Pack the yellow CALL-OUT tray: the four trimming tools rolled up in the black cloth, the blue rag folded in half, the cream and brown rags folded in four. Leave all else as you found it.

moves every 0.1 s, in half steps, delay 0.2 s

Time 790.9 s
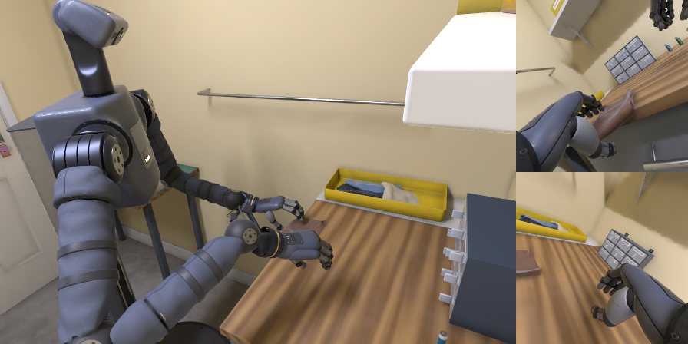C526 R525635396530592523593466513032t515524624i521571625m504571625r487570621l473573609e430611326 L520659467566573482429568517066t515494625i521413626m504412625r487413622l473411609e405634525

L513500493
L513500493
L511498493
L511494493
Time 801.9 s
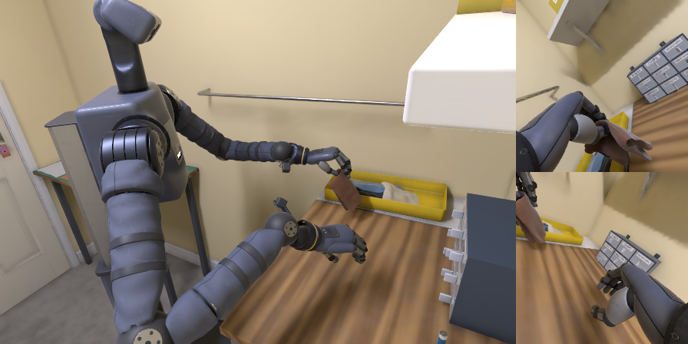C526 R546635399530593523593466513032t515524624i521571625m504571625r487570621l473573609e451611329 L565619473567573485430569522000t514462625i520448626m503450625r487453621l473451609e460616542

hold
hold
hold
hold
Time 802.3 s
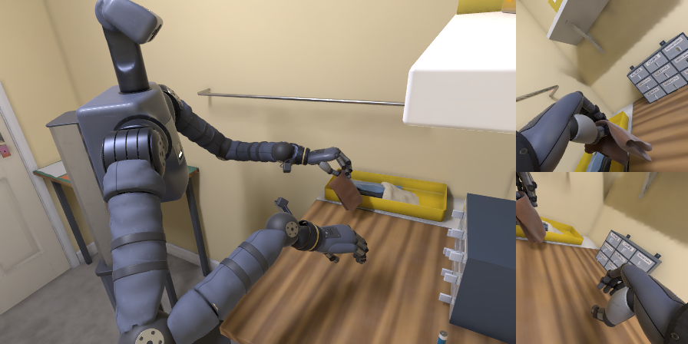C526 R546635399530593523593466513032t515524624i521571625m504571625r487570621l473573609e451611329 L565620473567573485430568522000t514462625i520448626m503450625r487453621l473451609e460616542

hold
hold
hold
hold
Le494510491
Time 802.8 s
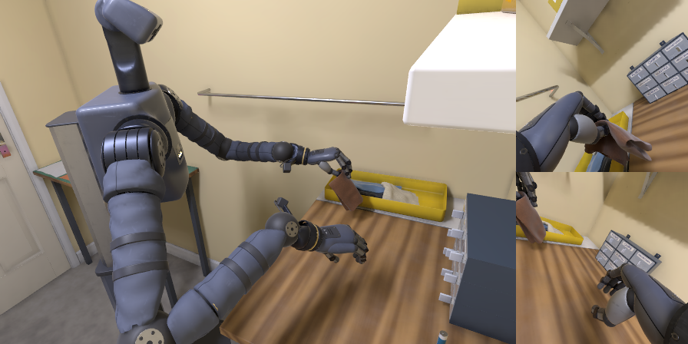C526 R546635399530593523593466513032t515524624i521571625m504571625r487570621l473573609e451611329 L565620473567573485430568522000t514462625i520448626m503450625r487453621l473451609e460616542

Le485528473
Le477540459
Le475540453
Le476538448
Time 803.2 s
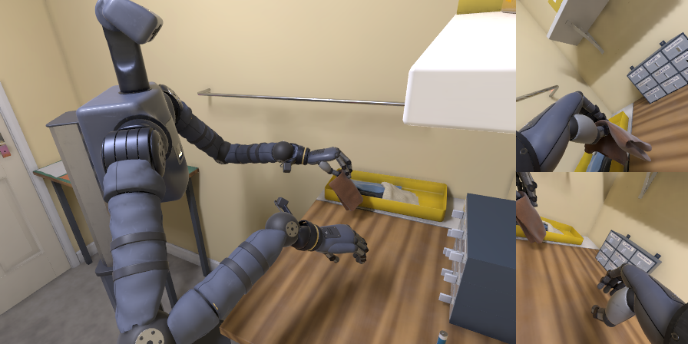C526 R546635399530593523593466513032t515524624i521571625m504571625r487570621l473573609e451611329 L566620473567573485430568522000t514462625i520448626m503450625r487453621l473451609e458618539

Le478536446
Le481530449
hold
hold
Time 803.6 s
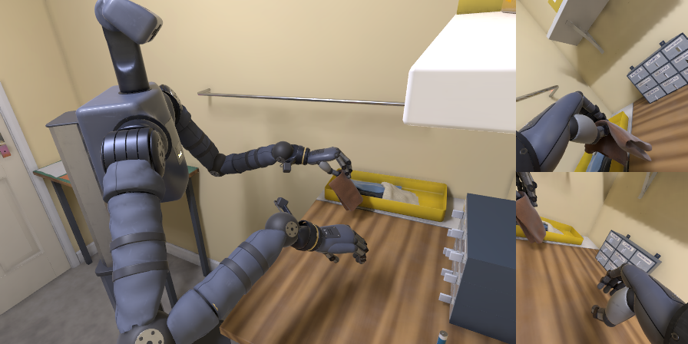C526 R546635399530593523593466513032t515524624i521571625m504571625r487570621l473573609e451611329 L566620473567573484430568522000t514462625i520448626m503450625r487453621l473451609e453627529

hold
hold
L515494511501500502500
L530488519
L535488522501500504500
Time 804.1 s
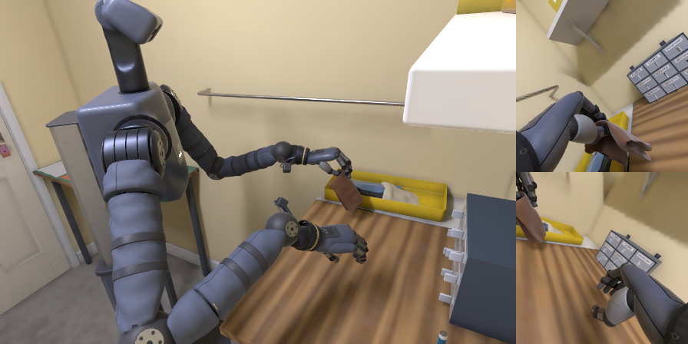C526 R546635399530593523593466513032t515524624i521571625m504571625r487570621l473573609e451611329 L566620473567573485430568522000t514462625i520448626m503450625r487453621l473451609e452628525

L535490522
L535488524503500503500
L533490522
L533490522501500504500
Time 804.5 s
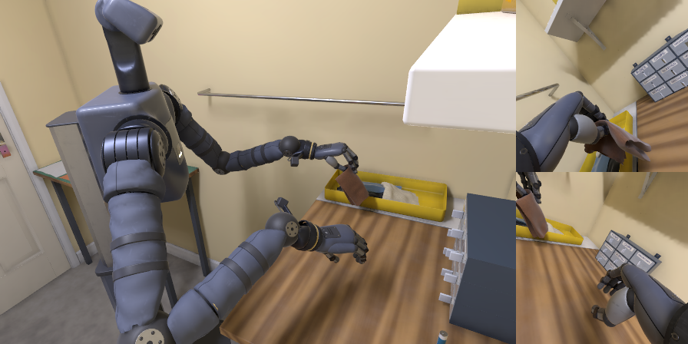C526 R546635399530593523593466513032t515524624i521571625m504571625r487570621l473573609e451611329 L573617478565574485429567522000t514462625i520448626m503450625r487453621l473451609e458624529

L535492522501500504500
L535494522
L535498522503498503500
L535498524503500505500
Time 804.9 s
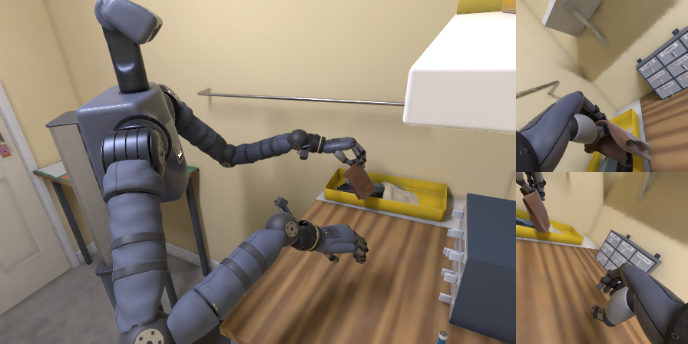C526 R546635399530593523593466513032t515524624i521571625m504571625r487570621l473573609e451611329 L580616483563576486427564523000t514462625i520448626m503450625r487453621l473451609e465618532

L535498524
L535500524501500504500
L535502524502502506500
L535500524504502507500
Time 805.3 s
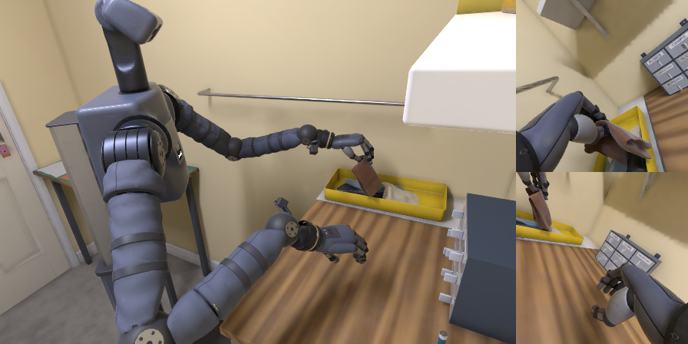C526 R546635399530593523593466513032t515524624i521571625m504571625r487570621l473573609e451611329 L588615488561578488425562524000t514462625i520448626m503450625r487453621l473451609e471612534

L535502524503502505500
L535504522503502505500
L535506522503502505500
L534506518502502508500
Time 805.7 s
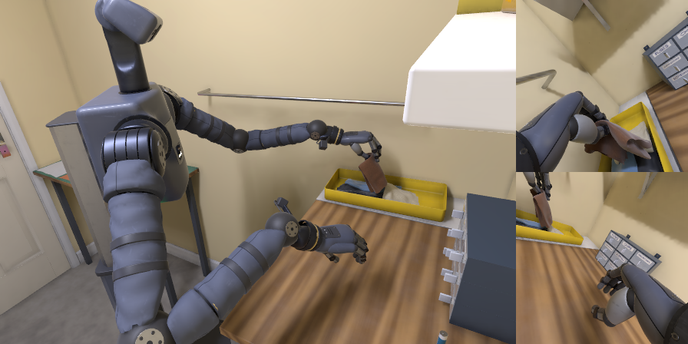C526 R546635399530593523593466513032t515524624i521571625m504571625r487570621l473573609e451611329 L596616493557581488423558527000t514462625i520448626m503450625r487453621l473451609e477605535

L533510514503502510500
L532518510505502511500
L527526507505502513500
L516518504503500510500
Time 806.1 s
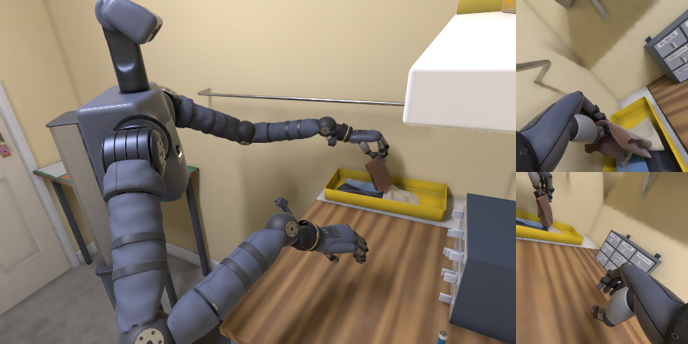C526 R546635399530593523593466513032t515524624i521571625m504571625r487570621l473573609e451611329 L603618498552585489420553529000t514462625i520448626m503450625r487453621l473451609e484597534

hold
hold
hold
hold
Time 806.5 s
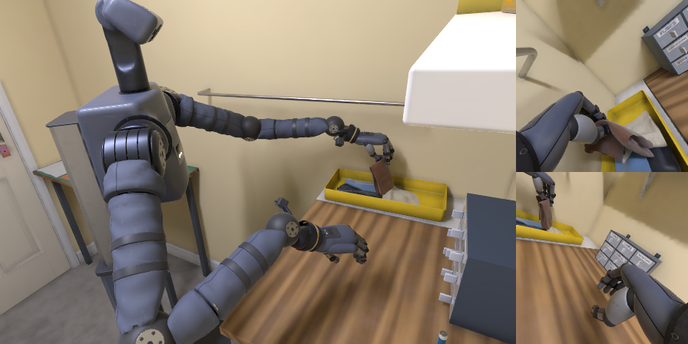C526 R546635399530593523593466513032t515524624i521571625m504571625r487570621l473573609e451611329 L607622499546588491417547530000t514462625i520448626m503450625r487453621l473451609e488592531

hold
hold
L498508501
L497516503
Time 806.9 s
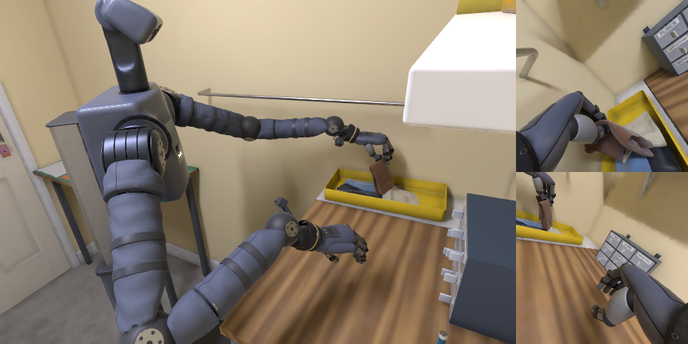C526 R546635399530593523593466513032t515524624i521571625m504571625r487570621l473573609e451611329 L607622499546588491417547530000t514462625i520448626m503450625r487453621l473451609e488592531

L495520505
L493518506
L491516506
L491516504
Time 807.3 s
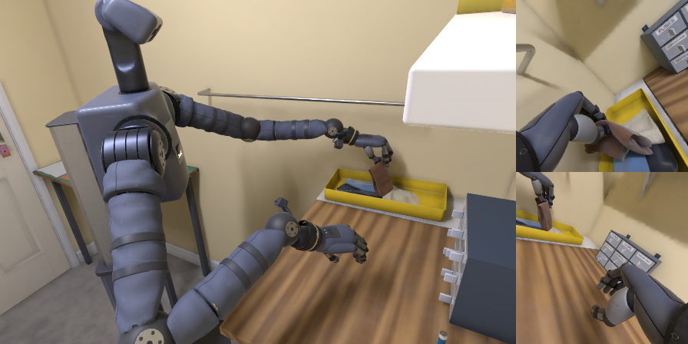C526 R546635399530593523593466513032t515524624i521571625m504571625r487570621l473573609e451611329 L606625499546588491417547530000t514462625i520448626m503450625r487453621l473451609e487593531

L489514507
L488514509
L486514510
L486514508
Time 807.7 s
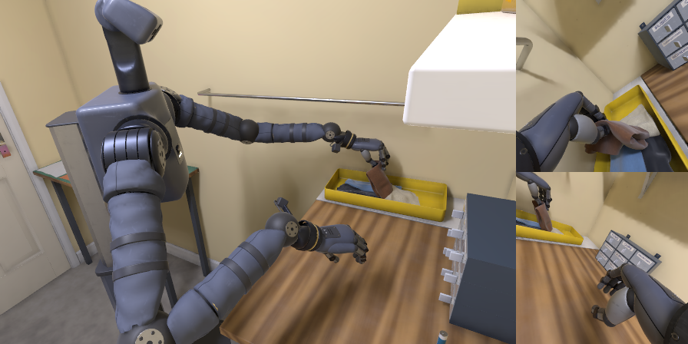C526 R546635399530593523593466513032t515524624i521571625m504571625r487570621l473573609e451611329 L604628501546588491417547530000t514462625i520448626m503450625r487453621l473451609e485596532

L487512507
L487512507
L486514510
L486512510
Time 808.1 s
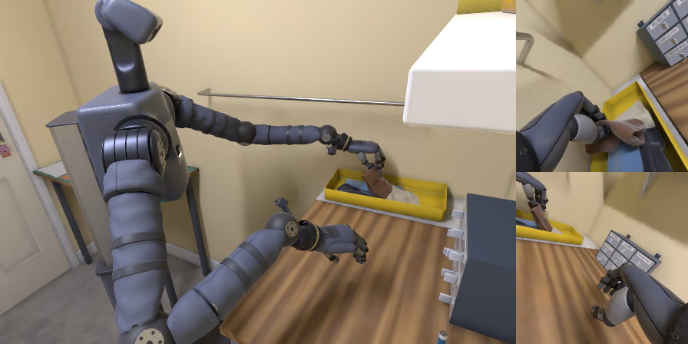C526 R546635399530593523593466513032t515524624i521571625m504571625r487570621l473573609e451611329 L601631502546588491417547530000t514462625i520448626m503450625r487453621l473451609e482598535

L486512510
L486512508
L487512507
L487510507
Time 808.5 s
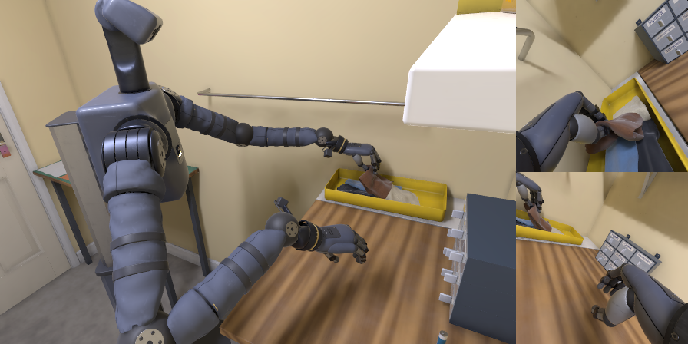C526 R546635399530593523593466513032t515524624i521571625m504571625r487570621l473573609e451611329 L598634505546588491417547530000t514462625i520448626m503450625r487453621l473451609e479600537

L491506504
hold
hold
hold
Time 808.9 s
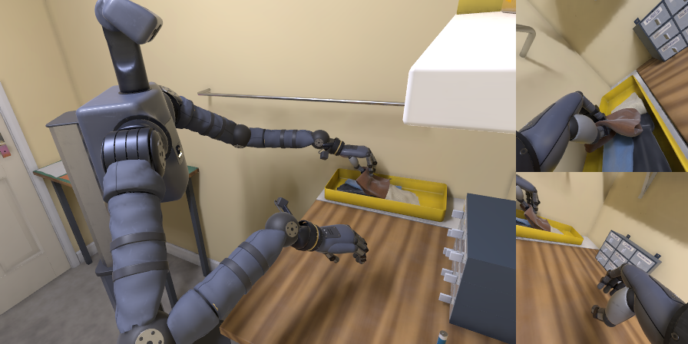C526 R546635399530593523593466513032t515524624i521571625m504571625r487570621l473573609e451611329 L596636506546588491417547530000t514462625i520448626m503450625r487453621l473451609e477602539

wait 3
L495504503
L489506507500502500500
L488508509
L487508507
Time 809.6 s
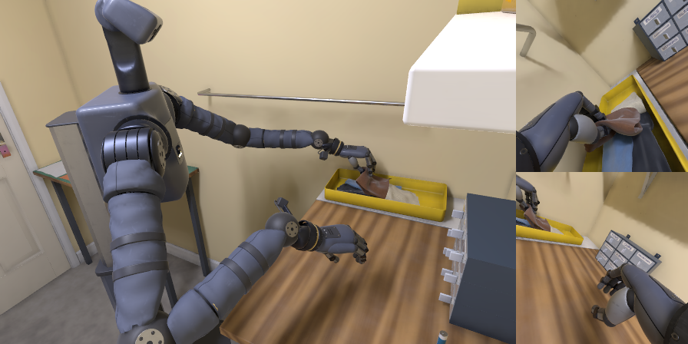C526 R546635399530593523593466513032t515524624i521571625m504571625r487570621l473573609e451611329 L595637506546588491417547531000t514462625i520448626m503450625r487453621l473451609e477602539

L487510507
L487508507500502500500
L489508507
L489510507
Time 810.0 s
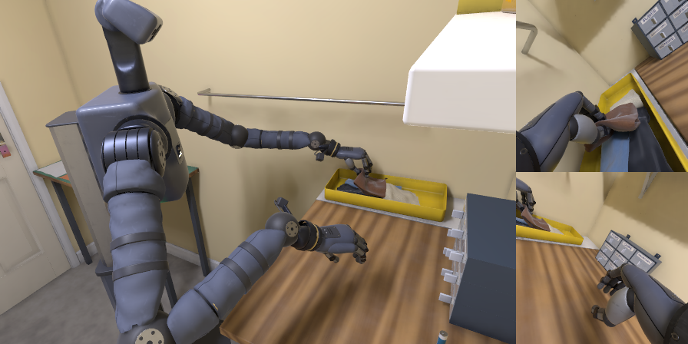C526 R546635399530593523593466513032t515524624i521571625m504571625r487570621l473573609e451611329 L592639508546588491417547531000t514462625i520448626m503450625r487453621l473451609e474603542

L487510507
L487508507500502500500
L487508507
L487510505500502500500
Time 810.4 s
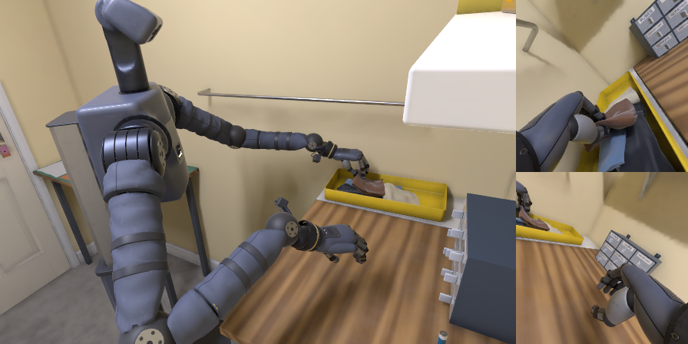C526 R546635399530593523593466513032t515524624i521571625m504571625r487570621l473573609e451611329 L590641510546588490418547532000t514462625i520448626m503450625r487453621l473451609e472604544

L489510505
L489510507
L491512504501502502500
L493514504
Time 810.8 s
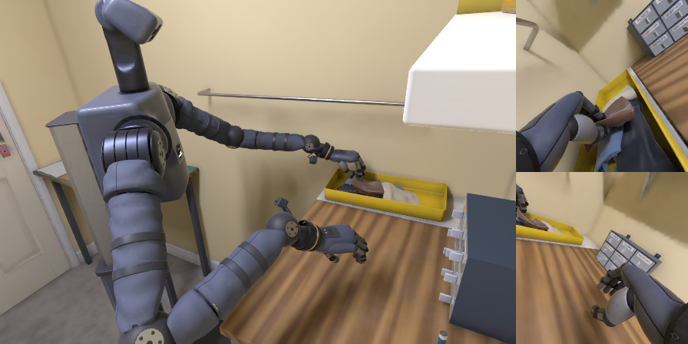C526 R546635399530593523593466513032t515524624i521571625m504571625r487570621l473573609e451611329 L587642511546588490418547533000t514462625i520448626m503450625r487453621l473451609e470604546

L495512503501500502500
L493514504
L496508501
hold
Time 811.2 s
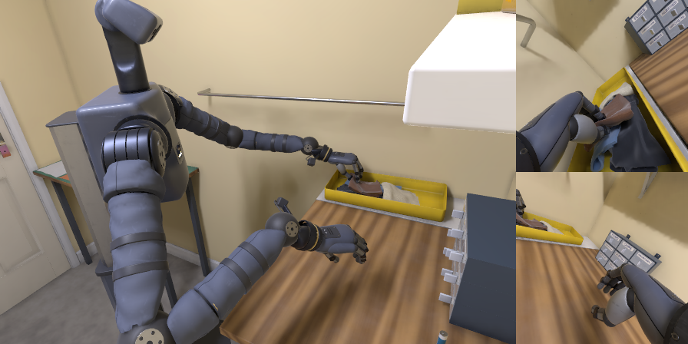C526 R546635399530593523593466513032t515524624i521571625m504571625r487570621l473573609e451611329 L586646512545589490418546534000t514462625i520448626m503450625r487453621l473451609e469605546

hold
hold
L502500499t504470487i500518493m502507496r500499500
L504498499t503481493i500510496m502503498r500496500l500497500
L504498499t502498498i502495500m501494500r500492500l499488501
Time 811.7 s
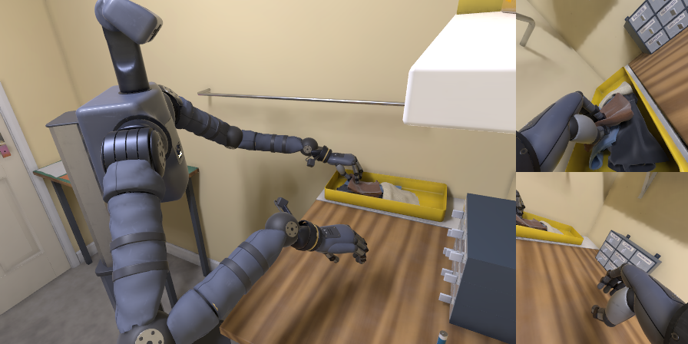C526 R546635399530593523593466513032t515524624i521571625m504571625r487570621l473573609e451611329 L585646512545589490418546534000t514462625i520448626m503450625r487453621l473451609e468605546

L503498497t501499499i502497500m500496500l499494500
L503496497t501505499i502491499m500489500r500489500l500490500
L506496498t501502499m500496500r500496500l501498499
L506496498t500507500i501487498m500492500r500492500l500493500
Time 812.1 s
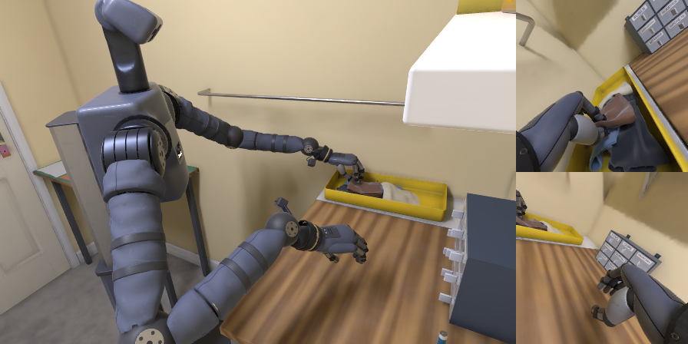C526 R546635399530593523593466513032t515524624i521571625m504571625r487570621l473573609e451611329 L586646511545589490418546534001t515463625i520448626m504445625r487446621l472443610e469605546

L503498497t500503500i500494500m500498500r500497500l500497500
L503498497t500506500i500494501m500494500r500493500l500493500
L504498499t500505500l500494500
L504498499t500506500i500496500m500495500r500494500l500494500
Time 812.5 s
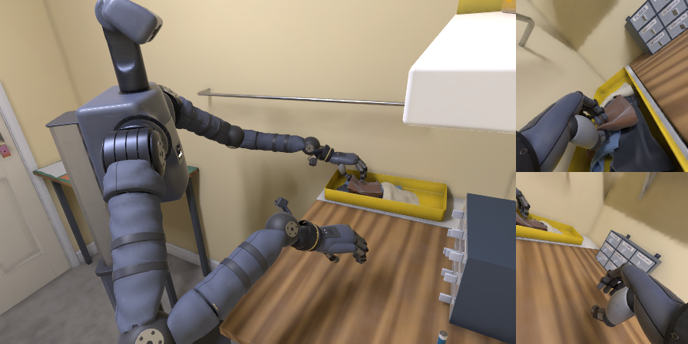C526 R546635399530593523593466513032t515524624i521571625m504571625r487570621l473573609e451611329 L587645511545589490418546534016t515468624i521436625m504437625r487438621l472436609e470604545

L502498499m500497500
L493498504499500496500i500498500m500497500l500498500
L482498509496498493500t500502500i500498500r500498500l500498500
L474498513496498491500
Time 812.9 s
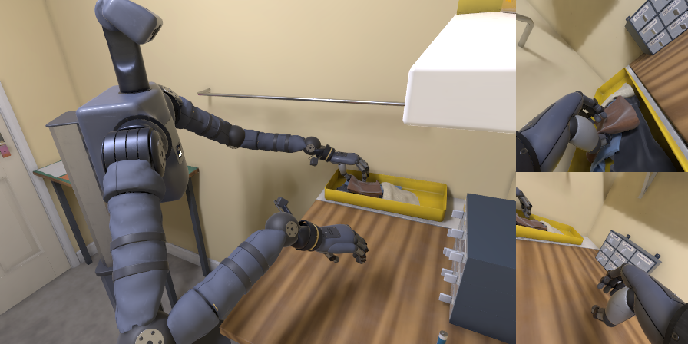C526 R546635399530593523593466513032t515524624i521571625m504571625r487570621l473573609e451611329 L588645511545589490418546534027t515474624i521432625m504432625r487432621l472430609e471604545

L474494513496498491500t500502500m500499500
L476494510496500493500i500499500l500499500
L478494510497500495500
L480492509497500497500
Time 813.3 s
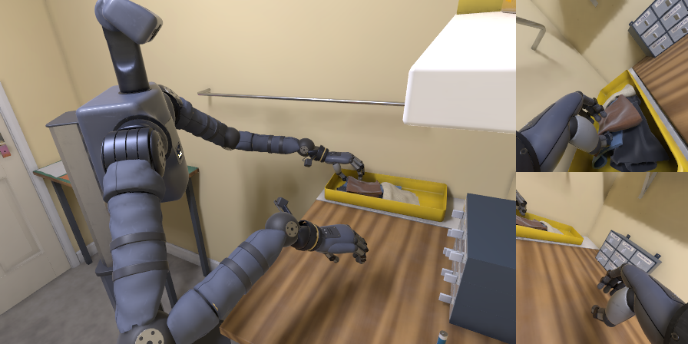C526 R546635399530593523593466513032t515524624i521571625m504571625r487570621l473573609e451611329 L583644513550586488420551531030t515476624i521430625m504430625r487430621l473428609e464607548

L480490509
L480488509
L480488509
L482486509498498499500
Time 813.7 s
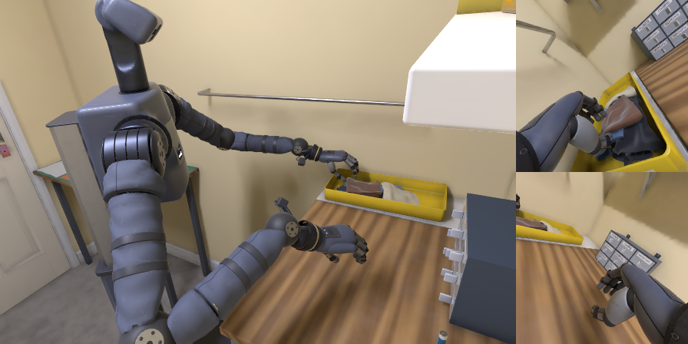C526 R546635399530593523593466513032t515524624i521571625m504571625r487570621l473573609e451611329 L579642515553584486422555530032t515477624i521430625m504430625r487430621l473427609e459608552

L484484508
L484484510498496499500
L484484510
L484484508497498497500
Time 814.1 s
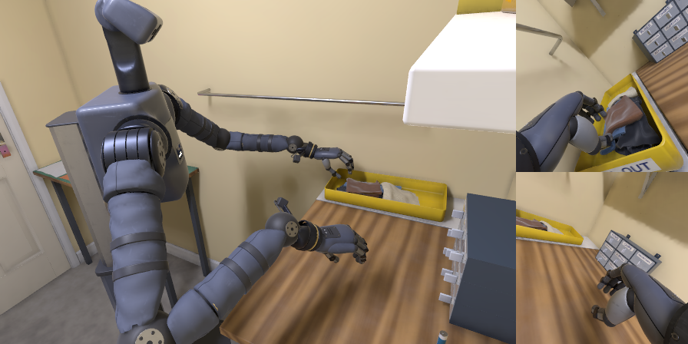C526 R546635399530593523593466513032t515524624i521571625m504571625r487570621l473573609e451611329 L575639517554583486422555529032t515477624i521430625m504430625r487430621l473427609e454609554

L486482508497498497500
L491488504
hold
L500500500
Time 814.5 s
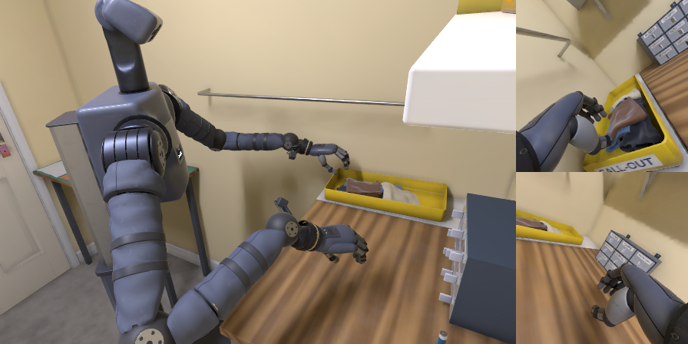C526 R546635399530593523593466513032t515524624i521571625m504571625r487570621l473573609e451611329 L572635519556582486422557526032t515477624i521430625m504430625r487430621l473427609e450610556

hold
L498500501t500501500i500499500m500499500r500498500l500499500
L489502505501498504500
L482504511503498510500t500502500i500498500m500498500r500498500l500498500
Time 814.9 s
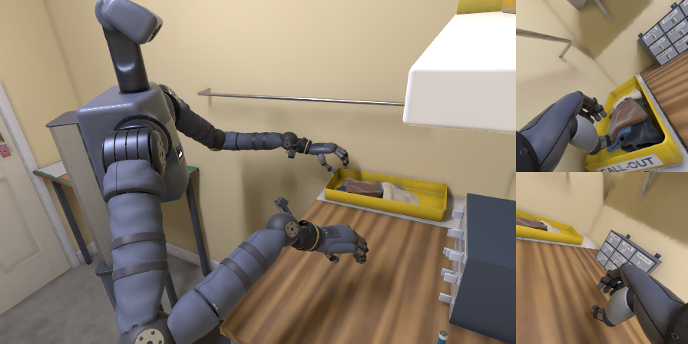C526 R546635399530593523593466513032t515524624i521571625m504571625r487570621l473573609e451611329 L571635519555582486422557526032t515477624i521430625m504430625r487429621l473427609e450610556

L480506511505498511500m500498500
L484508508503498510500t500502500i500498500m500498500r500499500l500498500
L487512507502498508500
L489514507502498506500
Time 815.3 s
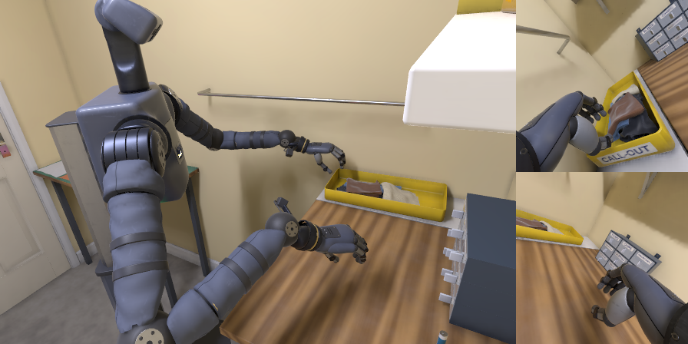C526 R546635399530593523593466513032t515524624i521571625m504571625r487570621l473573609e451611329 L567636521550586488418552526036t515478624i521428625m504428625r487427621l473425609e448610557

L491518504501500504500
L493522504
L496526501
L500526500
